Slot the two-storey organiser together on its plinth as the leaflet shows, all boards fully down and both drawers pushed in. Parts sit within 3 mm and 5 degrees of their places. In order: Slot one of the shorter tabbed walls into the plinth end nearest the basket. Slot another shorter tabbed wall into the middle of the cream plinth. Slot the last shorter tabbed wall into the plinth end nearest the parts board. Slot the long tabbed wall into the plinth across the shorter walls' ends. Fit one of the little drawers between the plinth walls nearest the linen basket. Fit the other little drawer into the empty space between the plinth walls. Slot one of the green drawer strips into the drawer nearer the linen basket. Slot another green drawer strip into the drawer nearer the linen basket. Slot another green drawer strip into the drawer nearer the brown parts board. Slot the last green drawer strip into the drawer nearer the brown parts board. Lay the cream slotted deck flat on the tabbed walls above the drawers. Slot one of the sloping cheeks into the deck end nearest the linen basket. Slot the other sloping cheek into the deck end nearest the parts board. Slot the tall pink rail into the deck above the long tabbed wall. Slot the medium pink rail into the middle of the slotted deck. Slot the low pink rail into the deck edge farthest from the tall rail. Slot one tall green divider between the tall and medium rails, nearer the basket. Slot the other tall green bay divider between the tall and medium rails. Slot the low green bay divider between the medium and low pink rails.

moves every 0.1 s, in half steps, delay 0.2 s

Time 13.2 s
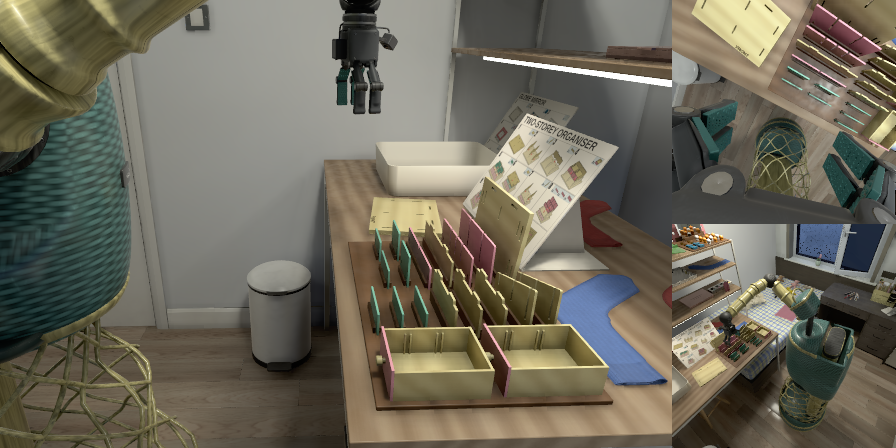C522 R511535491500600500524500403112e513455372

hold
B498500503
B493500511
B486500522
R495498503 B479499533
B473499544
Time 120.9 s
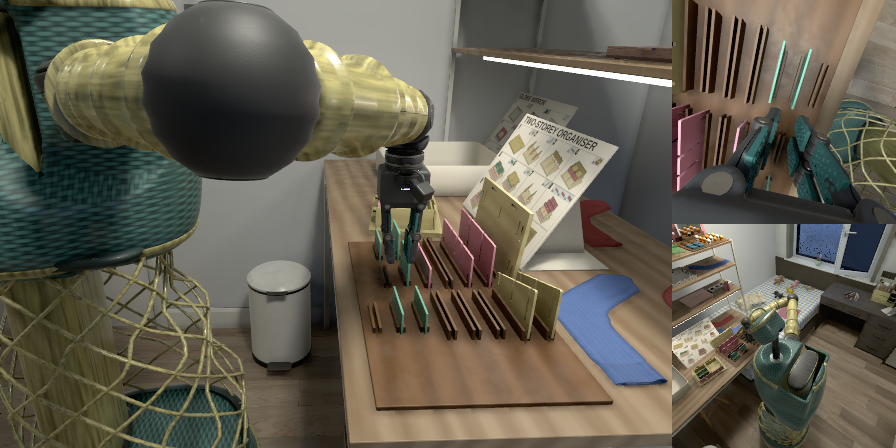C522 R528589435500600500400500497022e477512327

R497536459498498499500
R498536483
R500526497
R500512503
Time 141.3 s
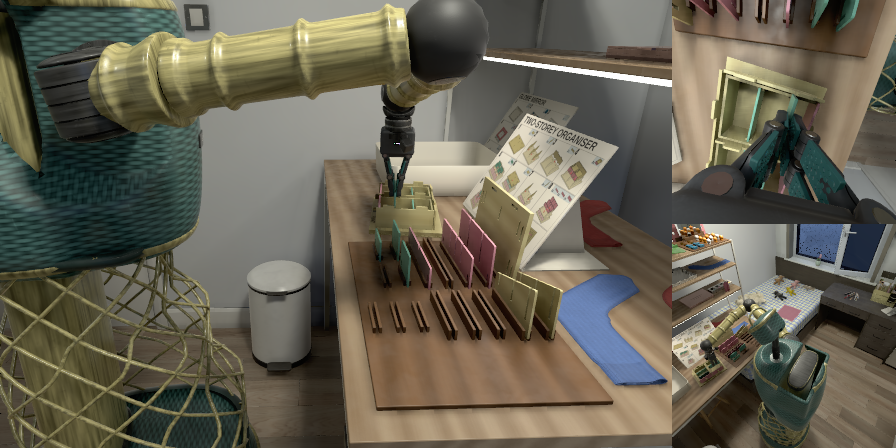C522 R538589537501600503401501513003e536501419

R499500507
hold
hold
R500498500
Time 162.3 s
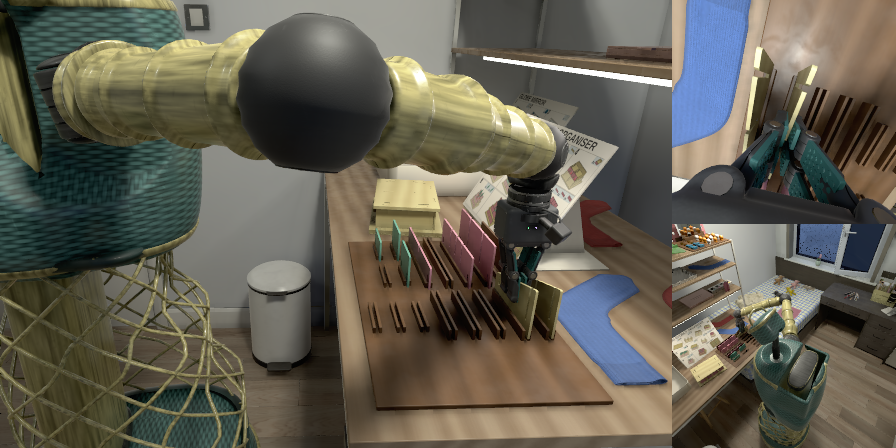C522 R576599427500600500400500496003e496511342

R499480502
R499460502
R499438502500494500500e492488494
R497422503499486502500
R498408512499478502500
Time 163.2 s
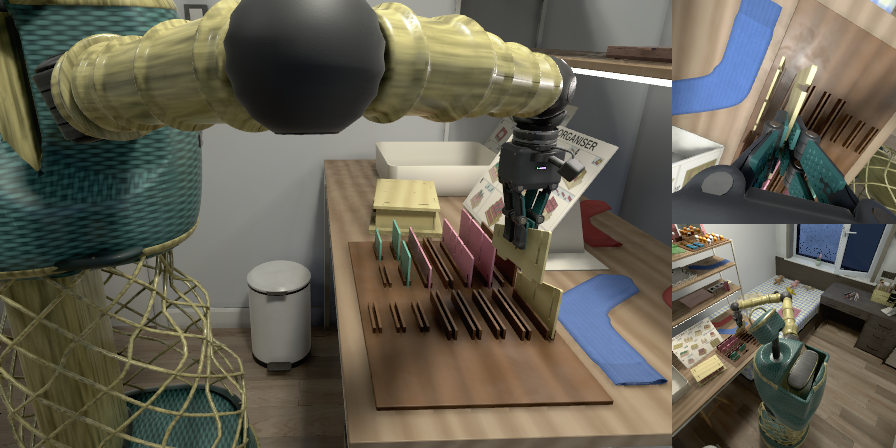C522 R575574430500600500402500479003e495504341

R480494607500474500500
R478498606502476501500
R480500607502476501500
R480500607500474500500
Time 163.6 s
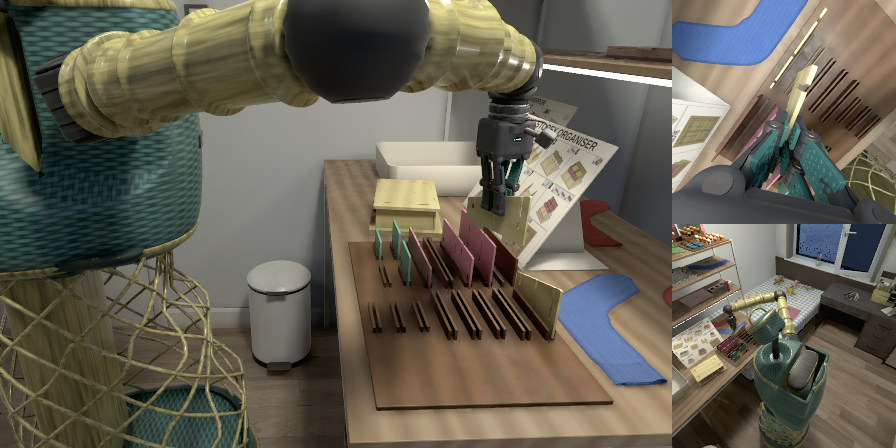C522 R572570453500600499409500458003e504500352

R480500607501474498500e547496569
R480498607503476500500e544498569
R481498606502476501500e544496577
R481500606500476500500e543498581
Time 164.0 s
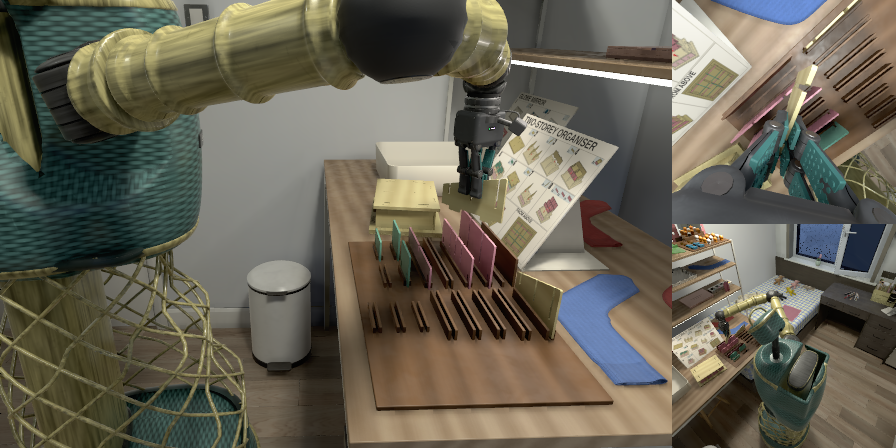C522 R567570476500600499419500442003e515497367

R480500607501476498500
R480498607501476498500
R480498607500476500500
R480500607500474500500
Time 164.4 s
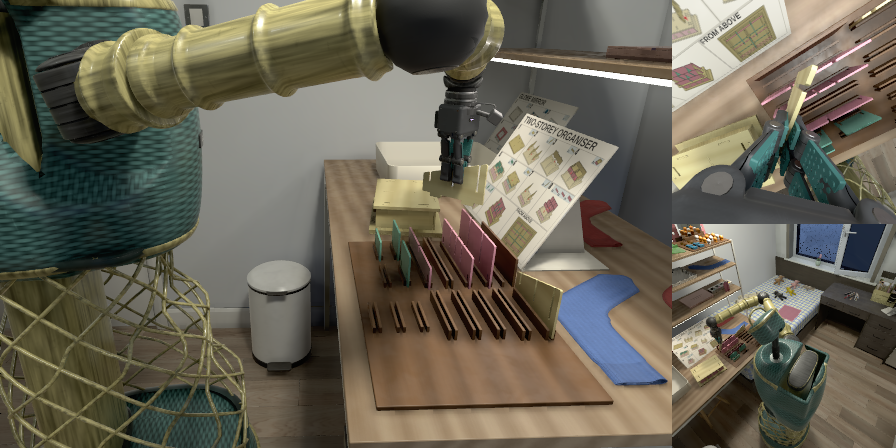C522 R563570503500600499433500426003e527495390

R480500607503474500500
R480500604503476500500e523508589
R480500604500476500500e521510594
R480500607500476500500
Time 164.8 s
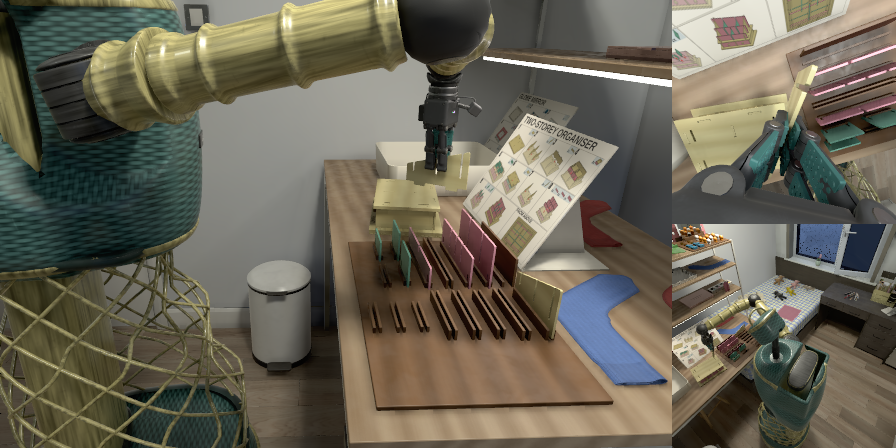C522 R559570524500600499446500416003e532494405

R481498609501476498500
R480500607501476498500
R480500604501476498500
R480502604501474498500
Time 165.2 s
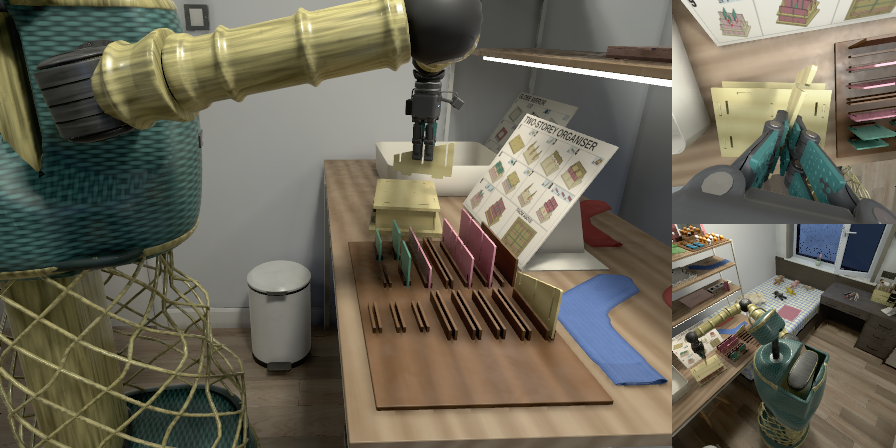C522 R555570550500600499465499406003e536496433

R481506600501474498500
R485516578500478500500
R491524555500484500500
R497528526503490500500
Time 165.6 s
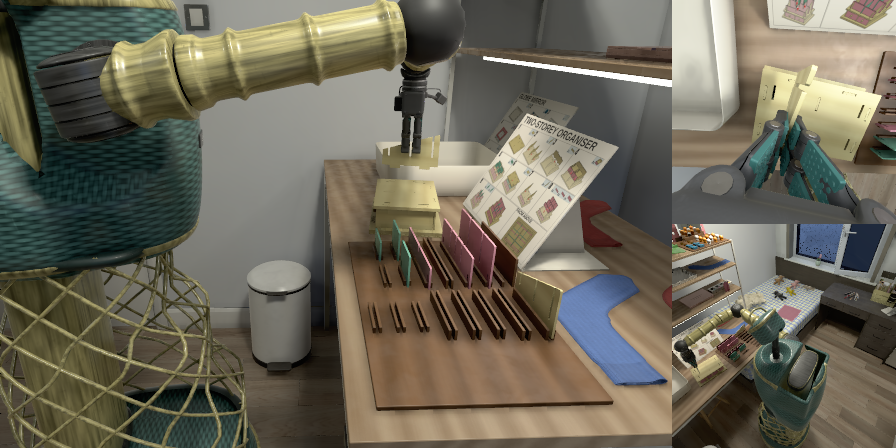C522 R551571570500600499482499402003e536497449

R498530506
R500528497
R501524498
R500514500
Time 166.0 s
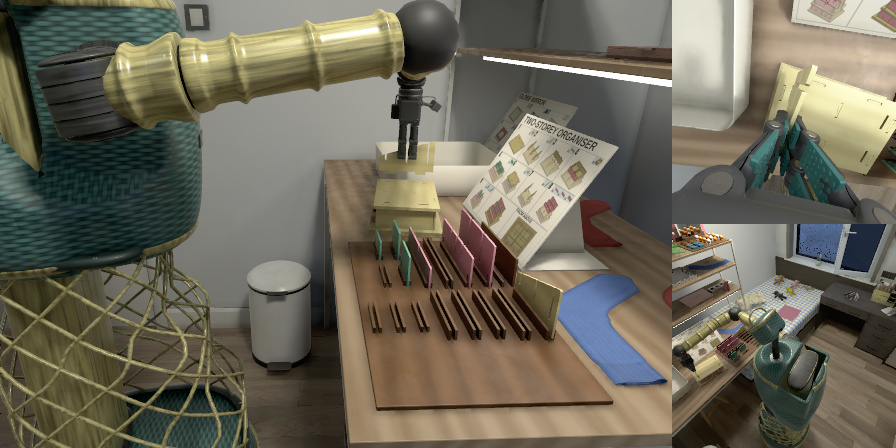C522 R550578575500600500488500401003e536501456

hold
hold
R500500500
hold
hold
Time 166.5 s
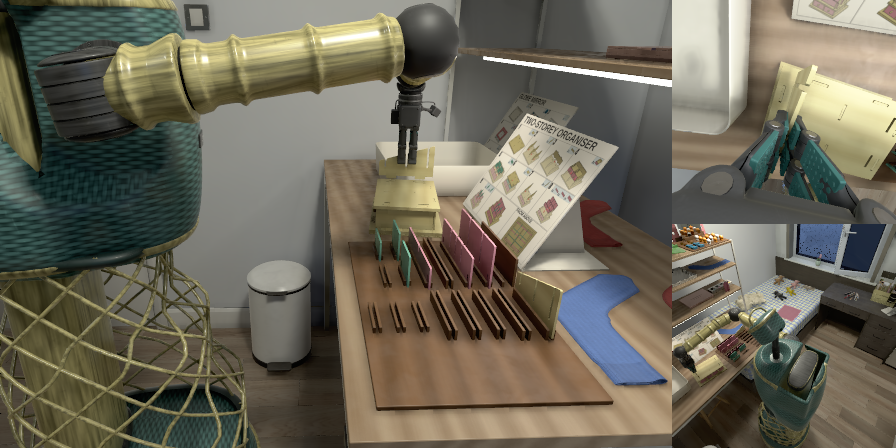C522 R550580575500600500488500401003e536503457

hold
hold
hold
hold
hold
R498500499
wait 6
R500502500
R501506498498502499500
R501510498
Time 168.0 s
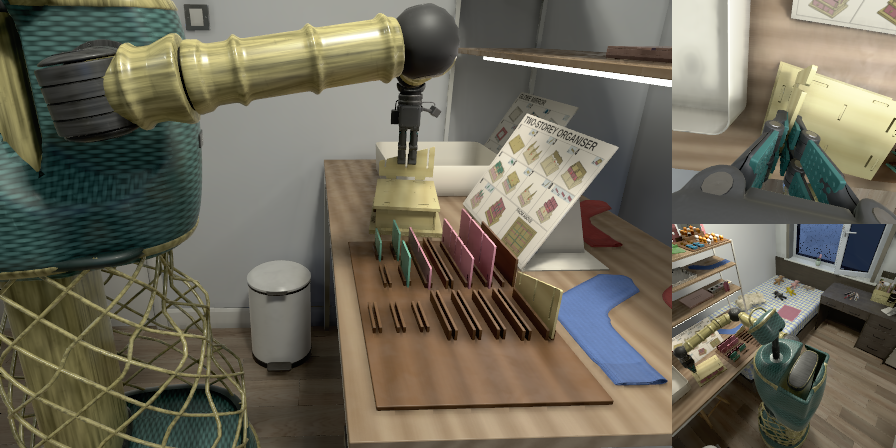C522 R550580575500600500488500401003e536503456

R500510500
R500510500e503516497
R500510500e503516497
R500510500e500504500
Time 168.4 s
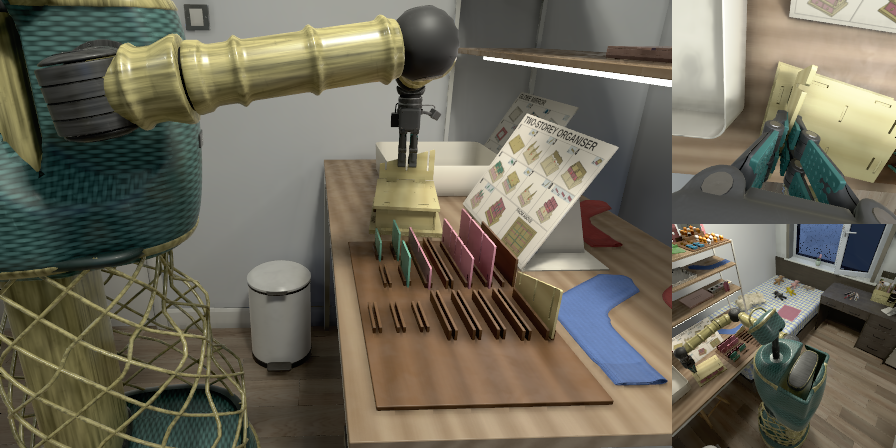C522 R551583574501600499487499401003e536505457

R499508502e500504500
R499506502e500504500
hold
hold
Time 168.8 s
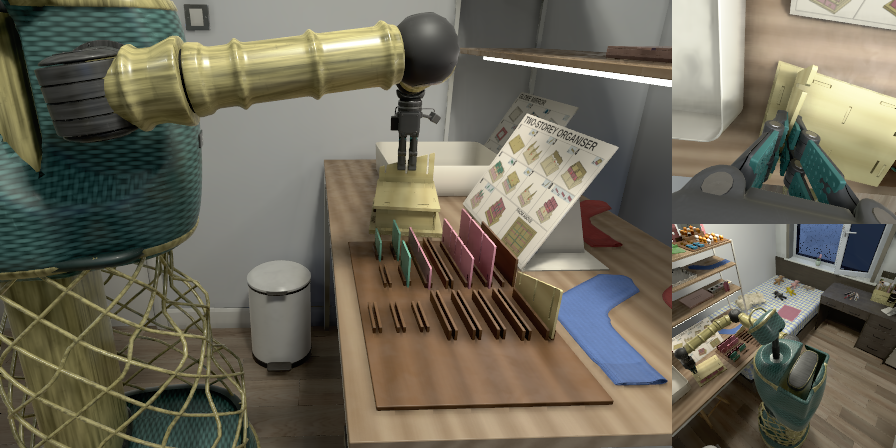C522 R551585575500600499487500401003e536506457

hold
R500502500500500500516
hold
hold
hold
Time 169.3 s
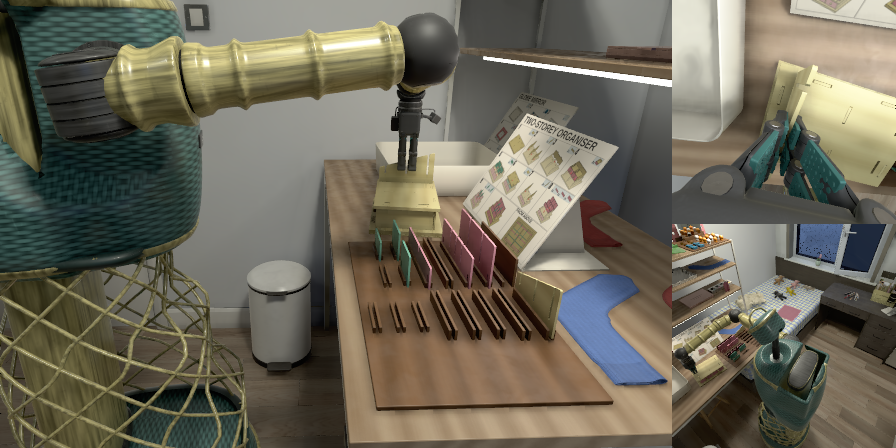C522 R551585574500600500487500401009e536507457

R498488499
R500472500
R500454500
R499444502
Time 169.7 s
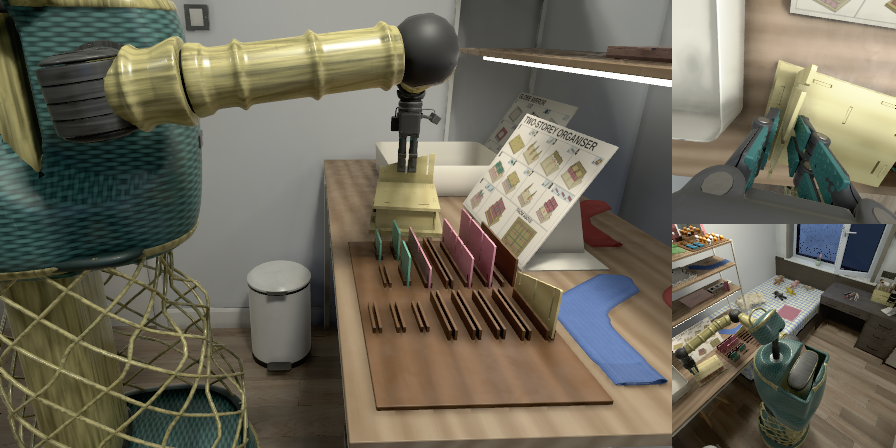C522 R551584574500600500487500401022e536506456

R502442491500502500500
R506448474500504500500
R512462450500512500500
R518482427500522500500
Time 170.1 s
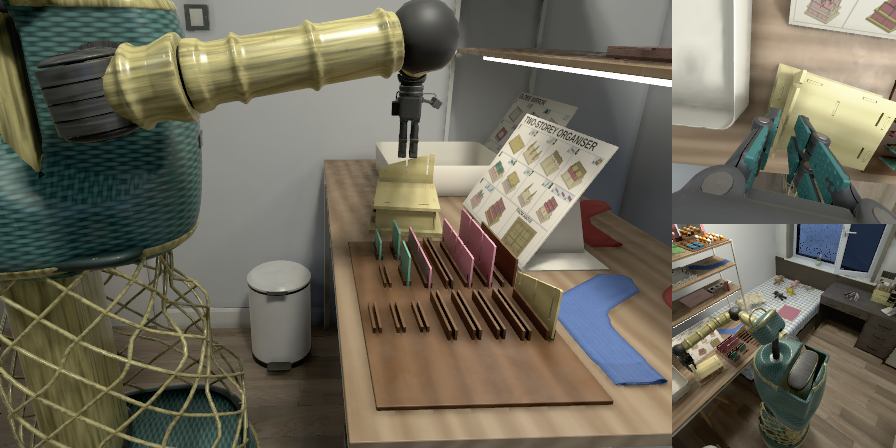C522 R551572573500600500486500401022e535498453

R523494408500528500500
R526500398500532500500
R526504395500532500500
R526506395499530502500
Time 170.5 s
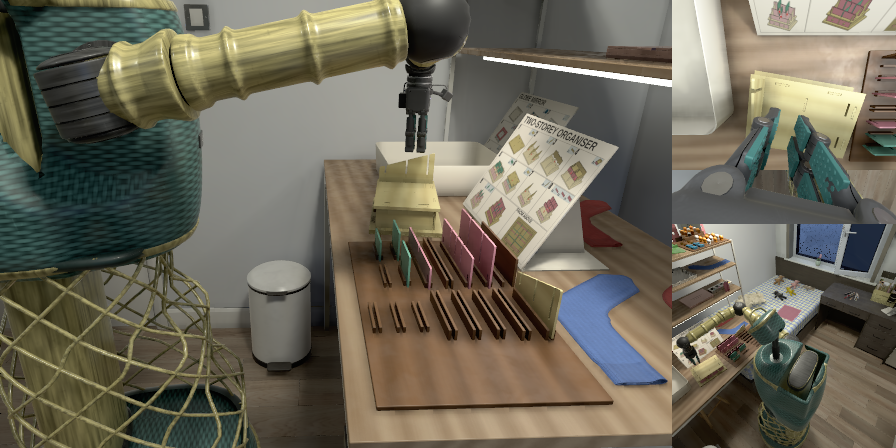C522 R554568559501600500472500404022e536496440

R526506395499528502500e492504406
R526504395500526500500e489508406
R526504395500526500500
R526504395499528502500
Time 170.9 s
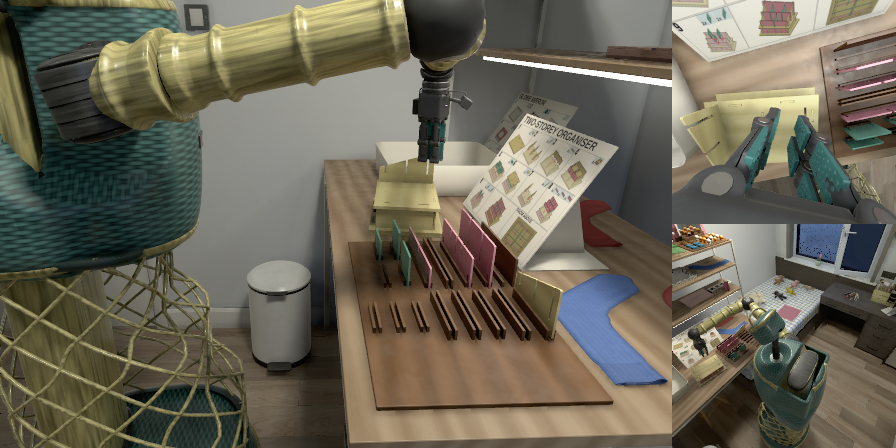C522 R560569535501600500450500413022e534495418

R526506395499528502500
R525506396497526500500
R526506395497526500500
R526506395500528500500e469510418
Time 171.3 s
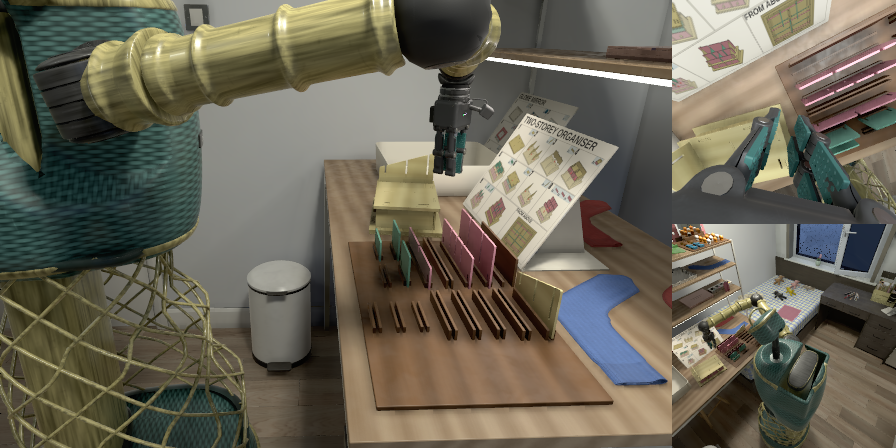C522 R566570509500600500432500427022e528495393

R528504396500528500500e466512418
R526504395500528500500e465510425
R525506396500526500500e463508429
R525506396497526500500e462508433
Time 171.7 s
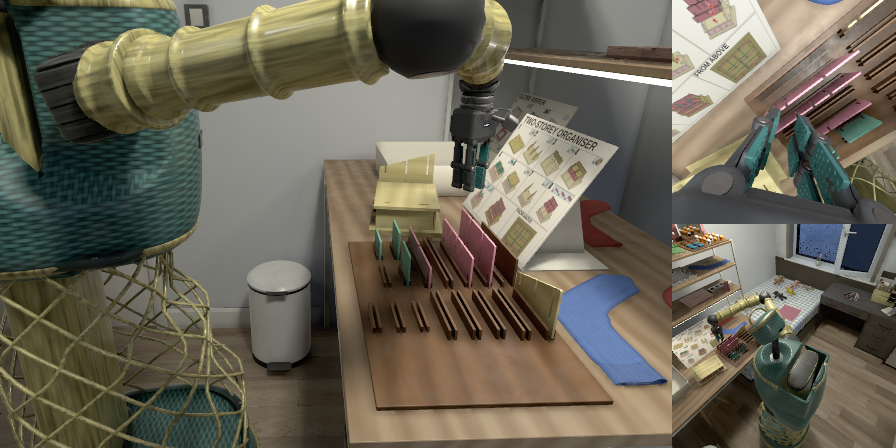C522 R572572485500600500418500443022e520498375

R526506395497528500500e462510439
R528506396500528500500e458512435
R526506395500528500500e460512442
R526506395498530499500e460508447
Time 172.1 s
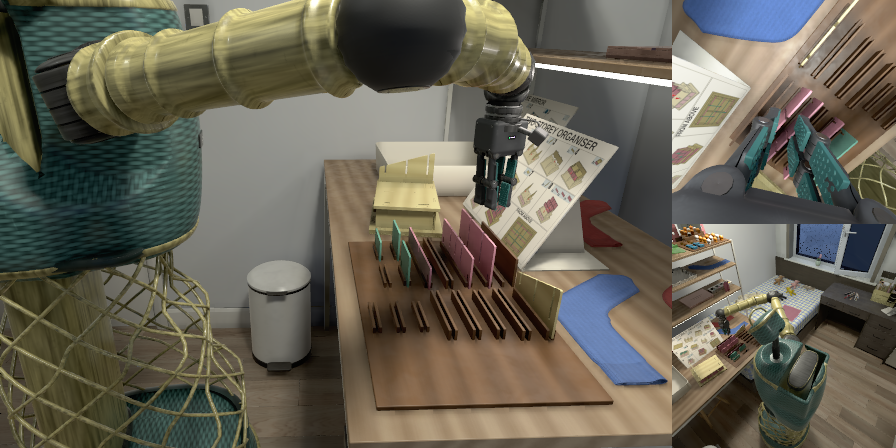C522 R577573465500600499409500459022e513499364

R524510401498532499500e462512451
R522512407500532500500
R520520418500526500500
R516528436498518499500
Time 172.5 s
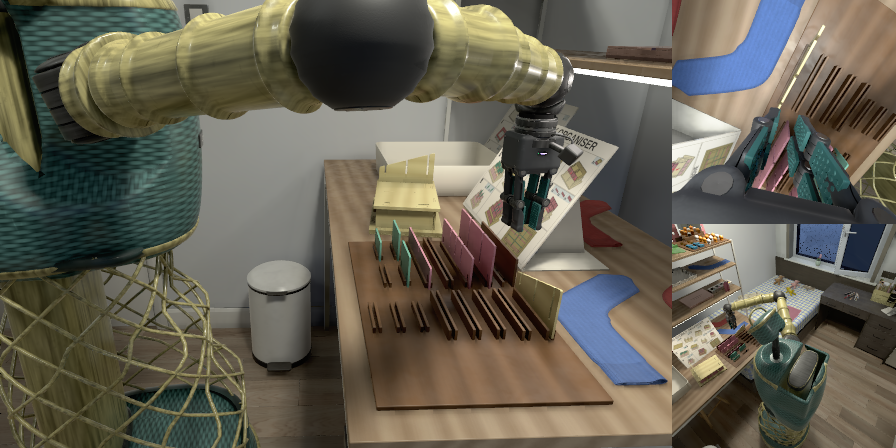C522 R583575439500600500401500484022e502503349

R509534461497510500500
R504532485
R501524498
hold
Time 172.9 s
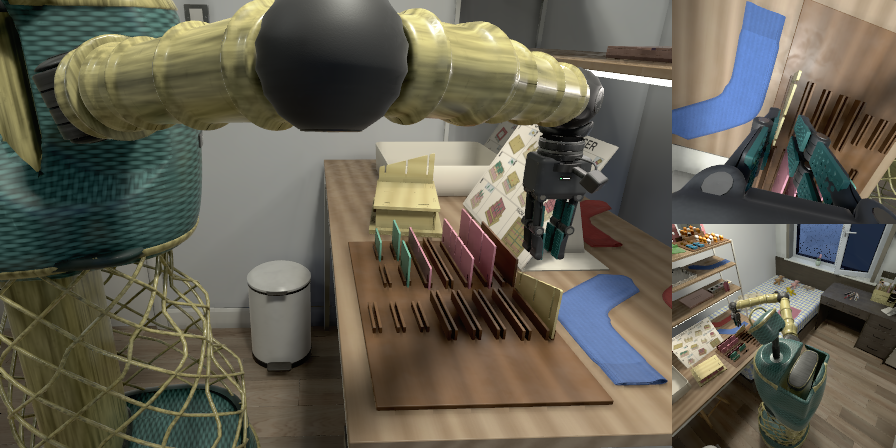C522 R586581427500600499400500496022e499505346

hold
hold
hold
hold
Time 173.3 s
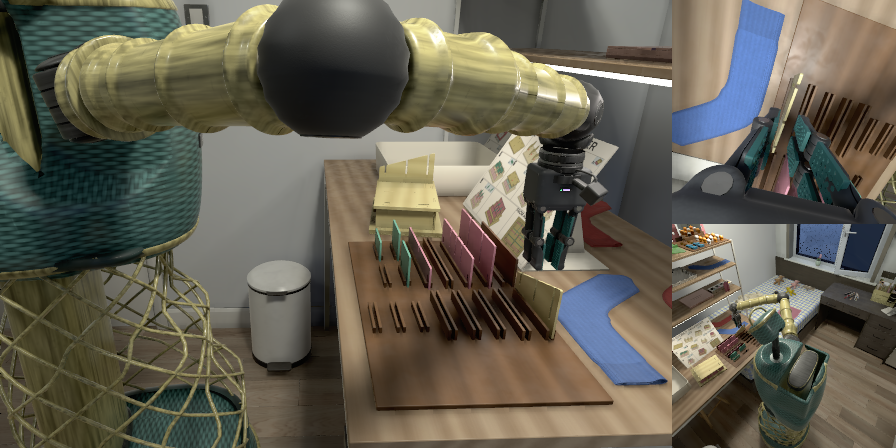C522 R586584427500600499400500496022e500506346

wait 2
R500510503
R500524503
R499536502
R499540502
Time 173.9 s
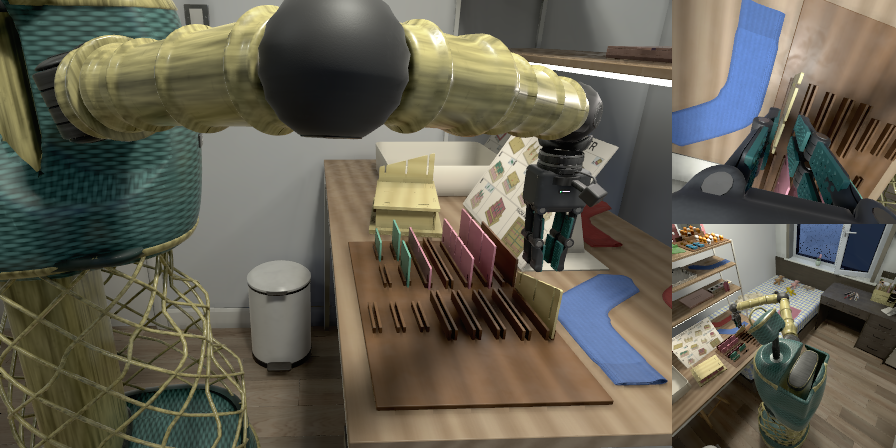C522 R586586427500600499400500496022e500506346

R499540502
R499538502
R499534502e501522498
R499526502e500520497
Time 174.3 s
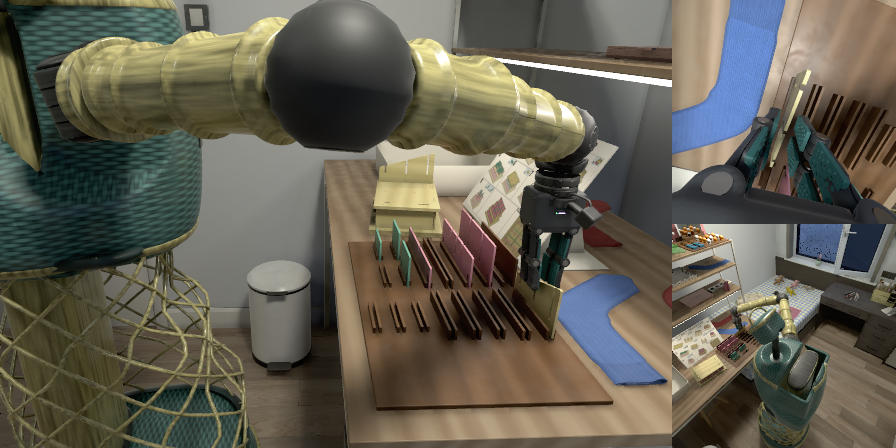C522 R586594427500600499400500496022e501509347

R500514500e502504501
Re498498499
hold
R499498502500500500478
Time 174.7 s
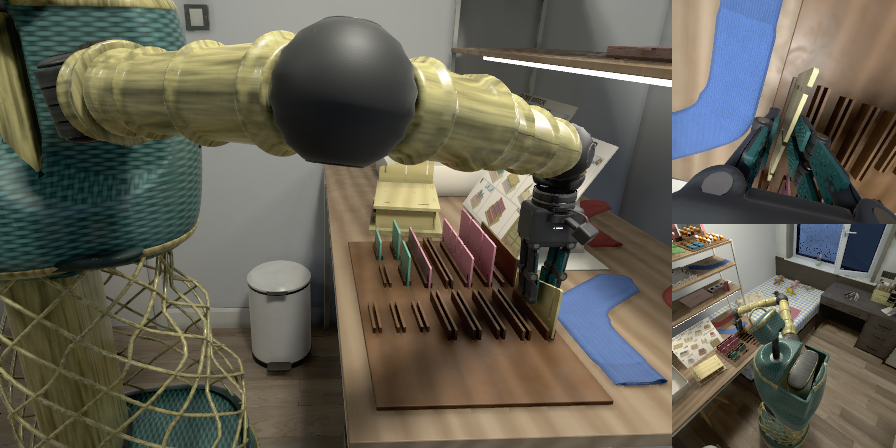C522 R586599427500600499400500496022e501511347

hold
hold
hold
hold
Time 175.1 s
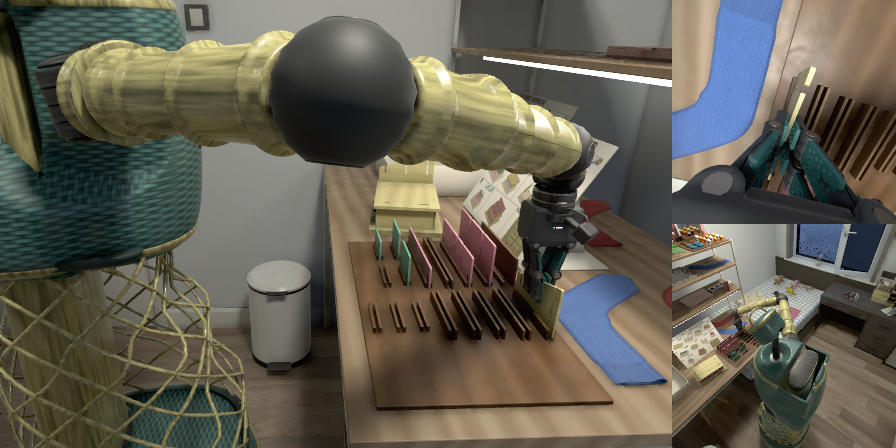C522 R586599427500600499400500496003e501512347

hold
R499482502
R499460502
R499438502500492500500
R499422502500482500500
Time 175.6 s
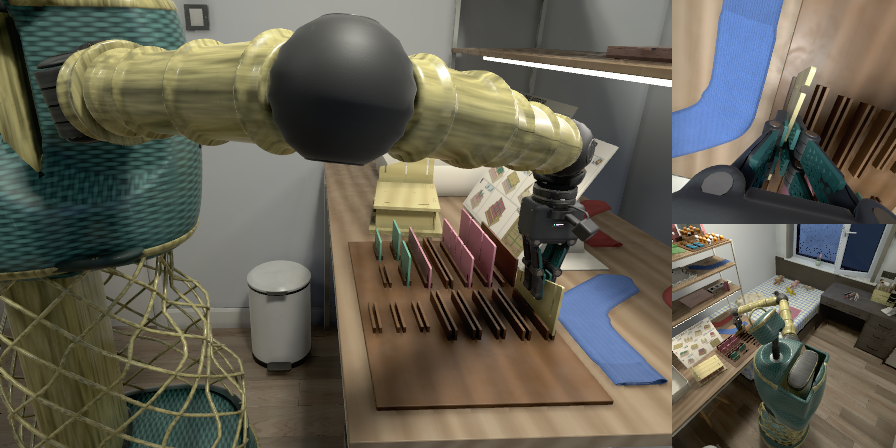C522 R586595427500600499400500496003e501510346

R497410507500474500500
R492408519499468502500
R483426543499466502500
R472450570499464502500e518484522
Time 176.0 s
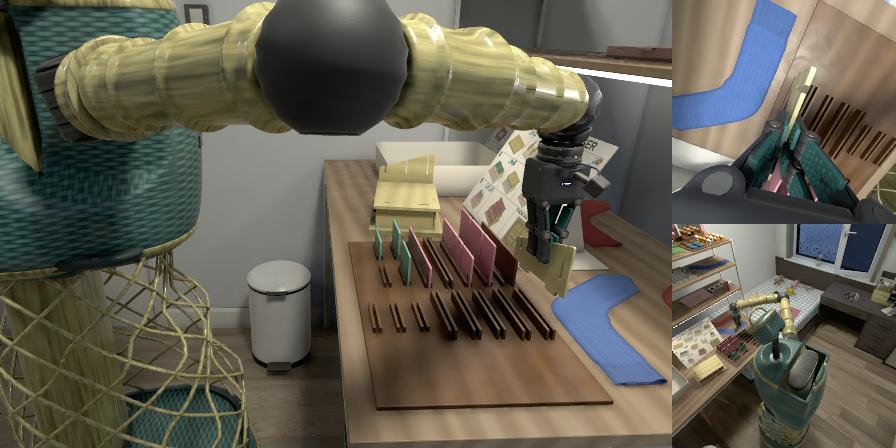C522 R585579428500600500402500481003e499505345

R465476588500464500500
R460494597500468500500
R459498601500468500500
R459498601500468500500
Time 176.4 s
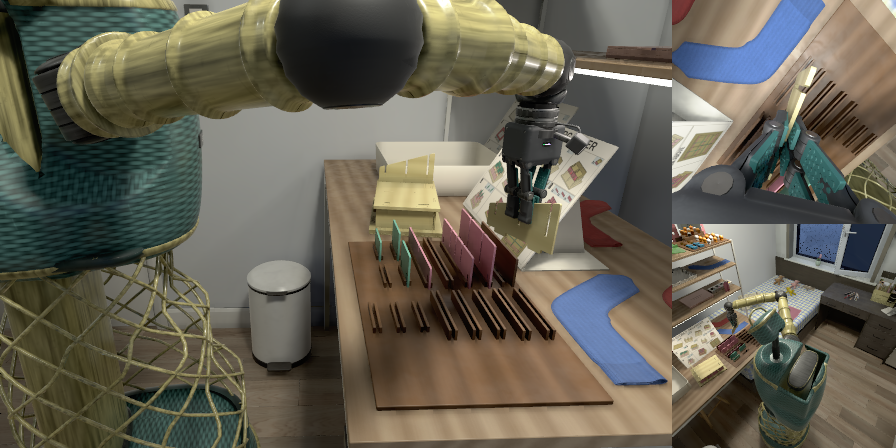C522 R579570444500600499411500455003e503501350

R458500600500470500500e538494551
R458500600502470501500e537498550
R459500601502468501500e537494556
R459500601500468500500e538492561
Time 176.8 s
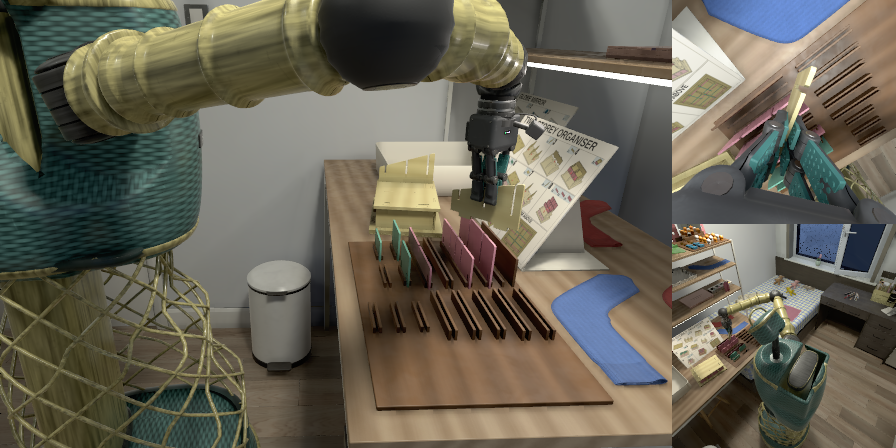C522 R570570466501600498424499435003e511498361

R458500600500468500500
R458500600502468501500
R458498600502468501500
R459500601500468500500
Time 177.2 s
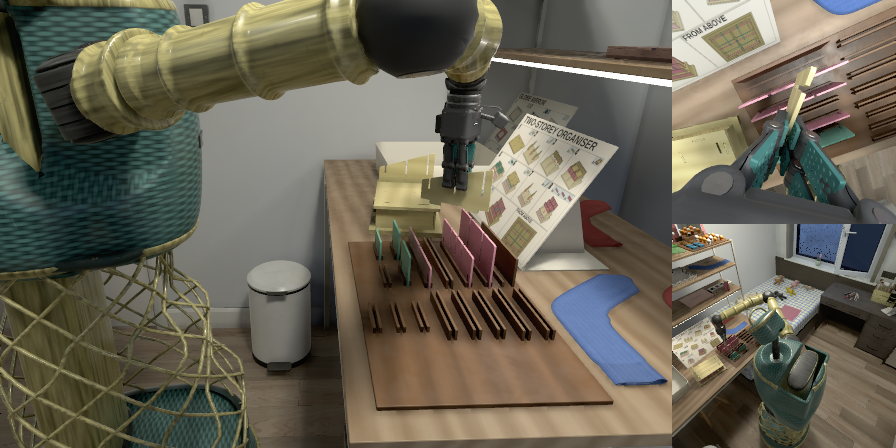C522 R562570488501600499442499419003e519496374

R459500601501470498500e532500578
R461500599501470498500e529504578
R462502595500468500500e527502581
R464504589500468500500
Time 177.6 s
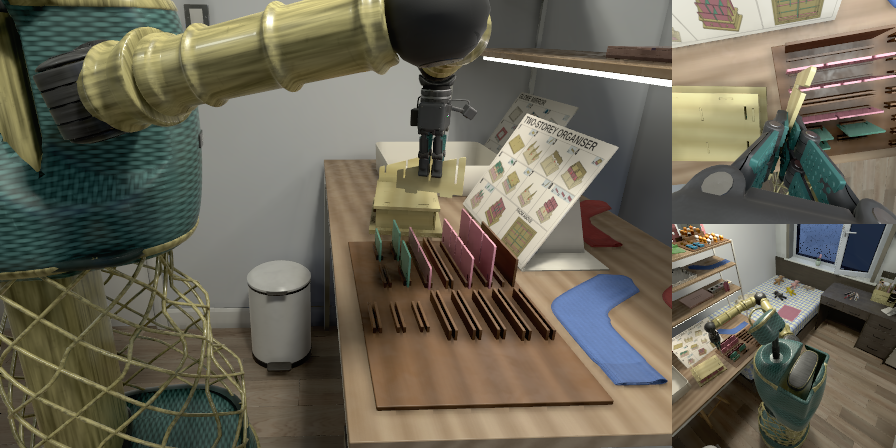C522 R553570510501600499463500407003e527495392

R472514570502472501500
R482524545502480501500
R492528519
R496530505501498498500
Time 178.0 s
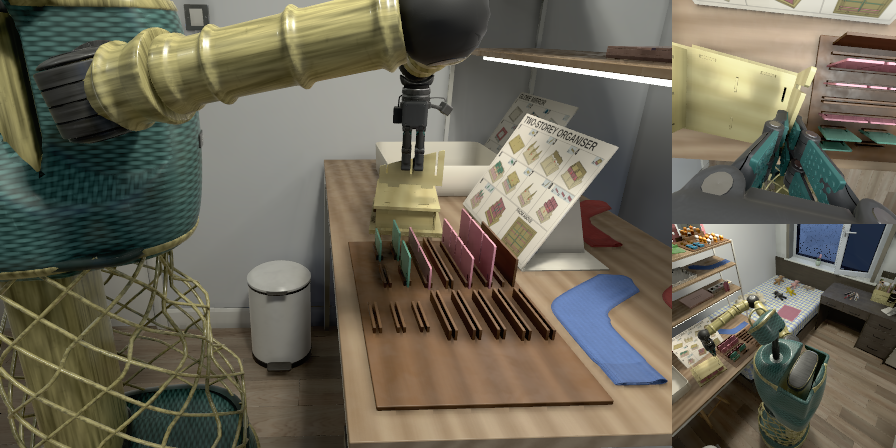C522 R546572528501600499485499401003e532495408

R497528500
R500524500
R500514500
hold
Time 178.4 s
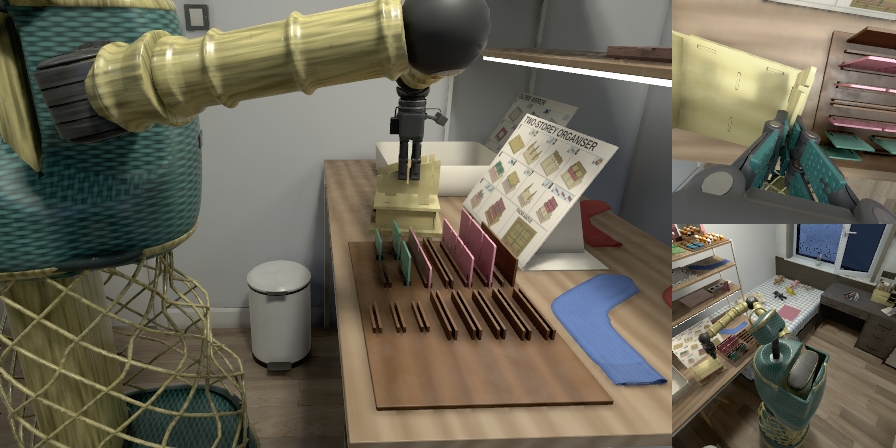C522 R545579529501600500487500401003e534499411

hold
hold
R500500500
hold
hold
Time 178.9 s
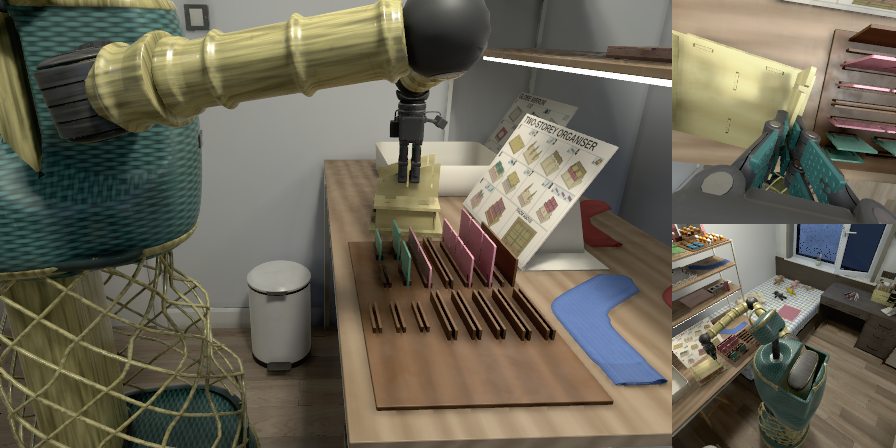C522 R545580529501600500487500401003e534499411

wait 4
R500502500
R500504500502500501500
R500508500503500500500
R500508500
R500508500
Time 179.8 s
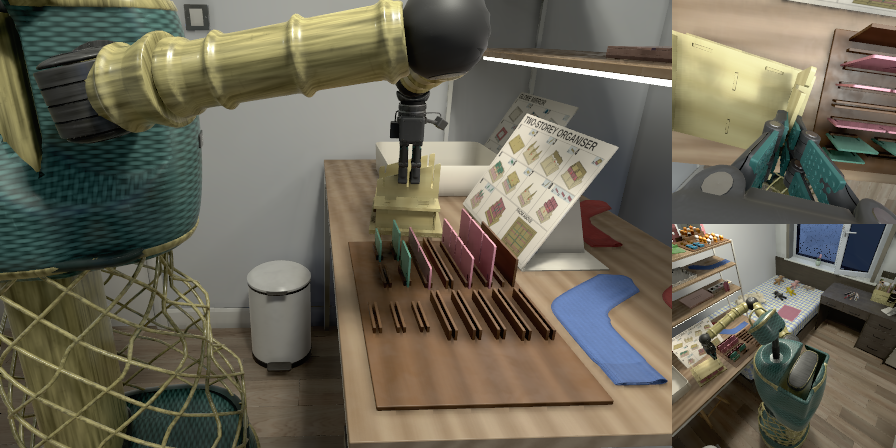C522 R545581529501600500487500401003e534500411

R500508500
R500508500
R500508500
R499510502
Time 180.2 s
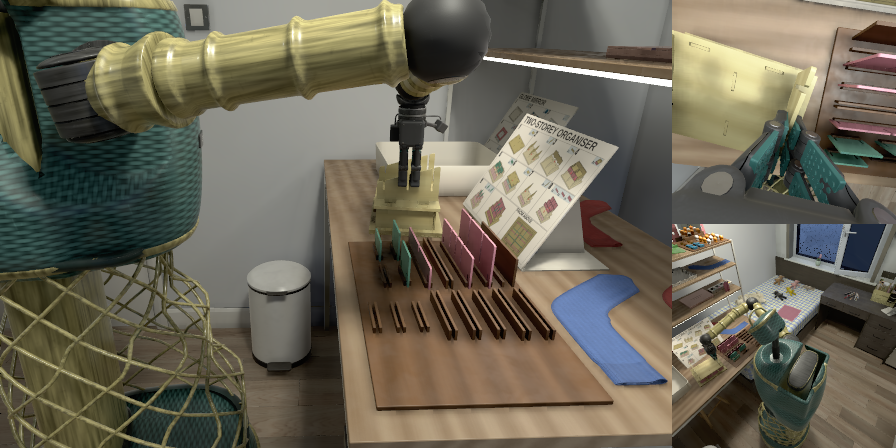C522 R545583529501600501487501401003e534501411

R499510502
R500508500
hold
hold
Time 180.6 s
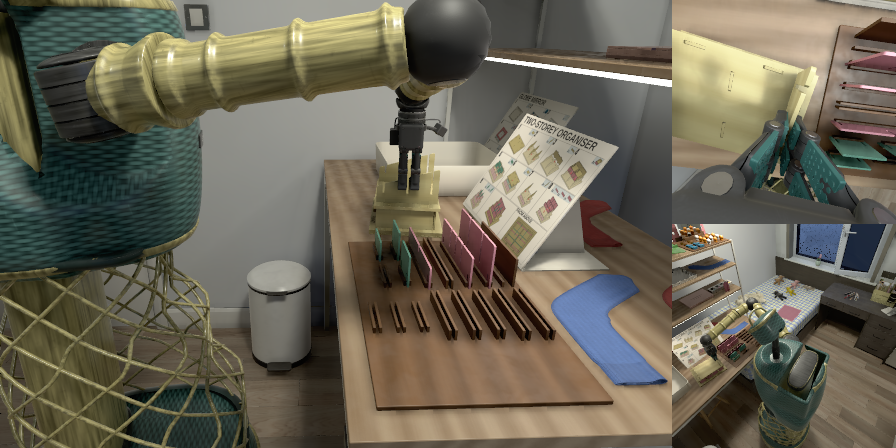C522 R545585529501600501487501401003e534502411

hold
R500500500500500500500
hold
hold
hold
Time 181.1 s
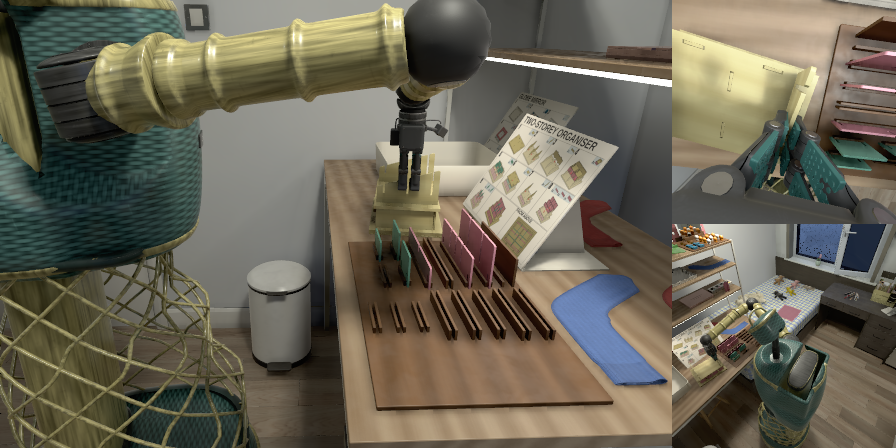C522 R545585529501600501487501401003e534502411

R499500502500500500516
hold
hold
hold
R500498500
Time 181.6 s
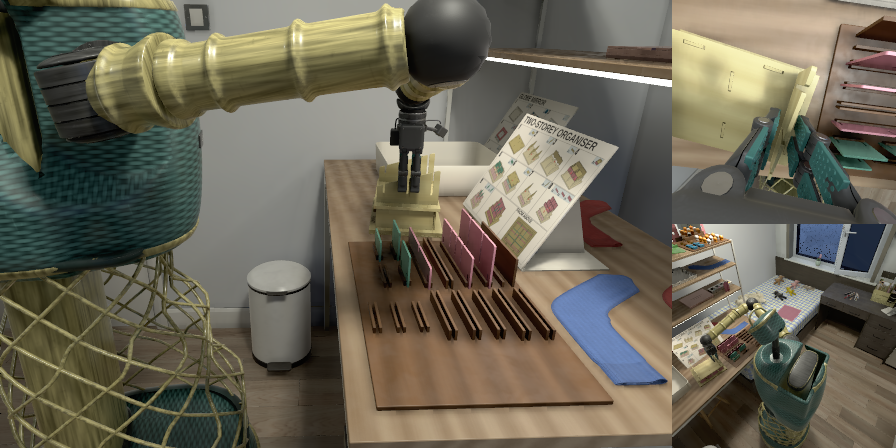C522 R545585529501600501487501401022e534502411

R500486500
R500468500
R497452500
R498442499
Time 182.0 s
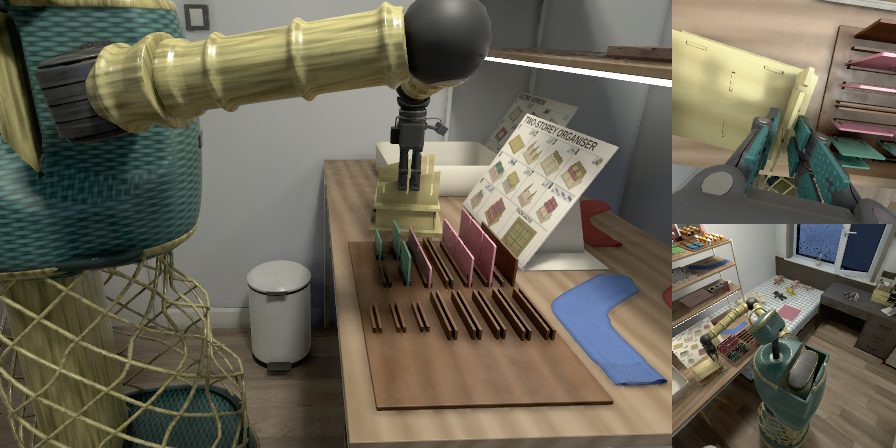C522 R545582529501600501487501401022e534500410

R506446489500504500500
R515456476500512500500
R522474464500520500500
R524492458500528500500
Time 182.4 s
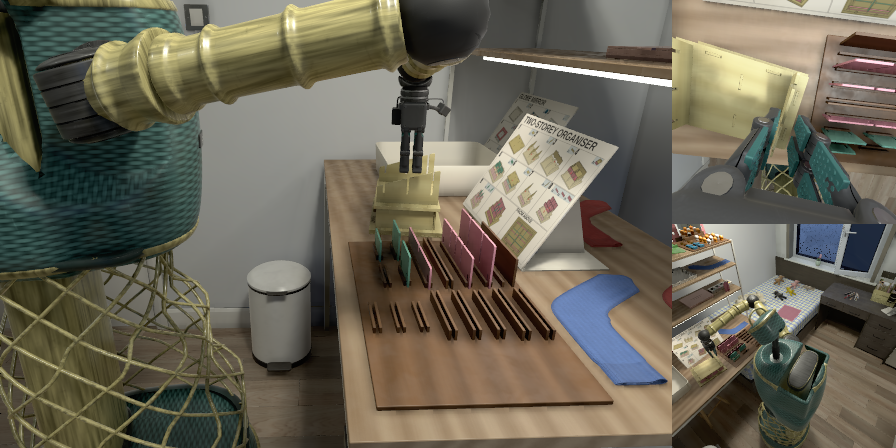C522 R546571527501600501485501401022e533495409

R524502458500534500500
R522502464500536500500e493504471
R522502464499538502500
R523506462499538502500
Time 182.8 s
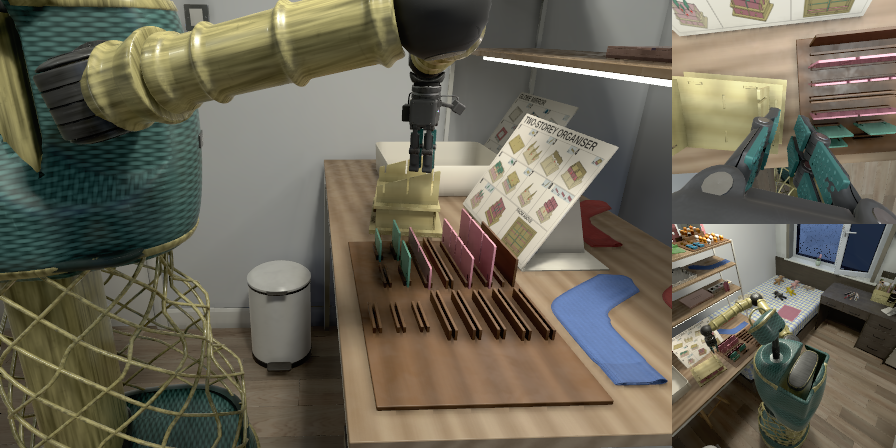C522 R552569517501600501460502409022e530493399

R524506458500536500500
R525506453500536500500
R526508452500538500500
R529510449500538500500
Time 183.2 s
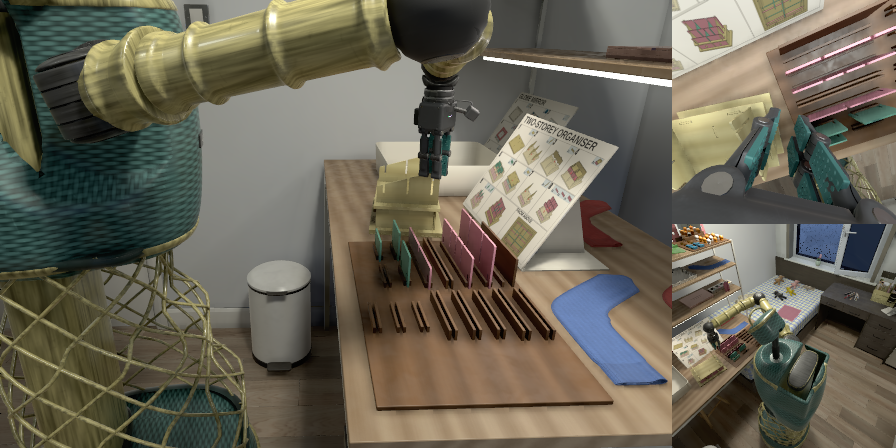C522 R556571509501600501438501421022e528493394

R529510449497536500500
R528510450497536500500
R525508456500538500500e488510470
R526508459500538500500
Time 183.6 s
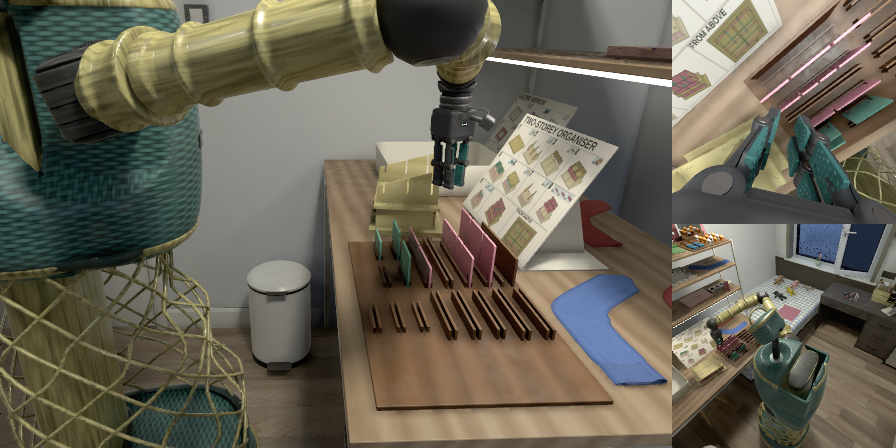C522 R563573496500600500416500445022e524494385

R523510462500538500500
R521510465500538500500
R520512462498536499500
R523514459498532499500
